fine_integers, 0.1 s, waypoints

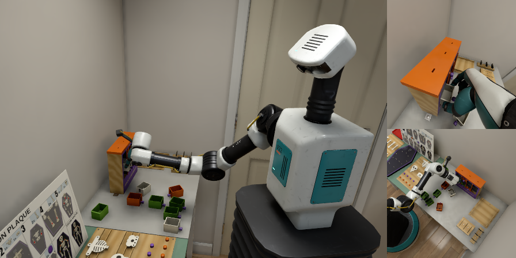R 507 -574 157, 42 -13 -90, -31 -95 0, 25, tips 16 19 124, 15 73 125, 6 45 63, -10 43 56, -22 42 51. Base. Camera 447 611 831, -18 -90 -39, -98 18 5
50739,-57404,15656,29610,-4731,6818,2451,1556,1930,12442,1538,7276,12539,643,4486,6303,-1045,4261,5571,-2221,4210,5069,0,0,0

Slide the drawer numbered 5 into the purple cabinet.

50642,-57323,15671,29611,-4733,6827,908,1756,3230,12242,1638,6076,12339,645,4492,6302,-1063,4278,5537,-2124,4042,5119,-2,5,6
